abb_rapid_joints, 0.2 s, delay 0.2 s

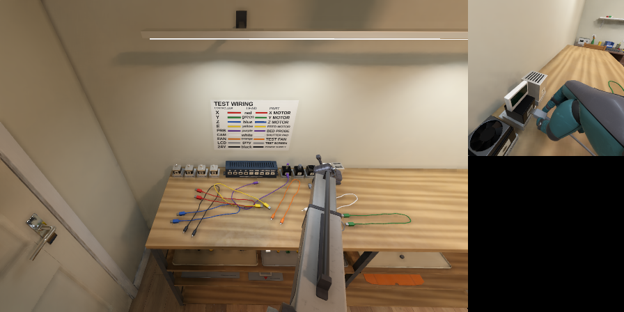R joints 41 77 209 -34 -38 93, 647 -574 896, 51 -12 -85, -23 -97 0, 0, tips 16 36 122, 16 63 122, 7 33 71, -8 29 64, -17 31 57. Torso joints 714. Base. Camera 35 144 1704, 74 -23 -64, -30 -95 0
MoveAbsJ [40.7,77.0,209.3,-33.6,-38.3,92.8], vmax, fine, tool0;
g_MoveTo 0.0;
Set_thumb [16.4,36.5,122.0];
Set_index [15.6,63.1,122.2];
Set_middle [7.0,32.9,71.1];
Set_ring [-7.7,28.7,64.2];
Set_little [-16.8,30.8,56.7];
Set_torso [713.6];
Set_base [0.0,0.0,0.0];

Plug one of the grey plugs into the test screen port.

MoveAbsJ [40.7,77.1,214.0,-33.3,-38.3,92.3], vmax, fine, tool0;
g_MoveTo 0.3;
Set_thumb [16.4,44.5,119.0];
Set_index [16.6,55.1,120.2];
Set_middle [6.9,32.9,71.2];
Set_ring [-8.7,29.3,63.7];
Set_little [-16.0,30.9,56.9];
Set_base [0.2,0.1,0.0];
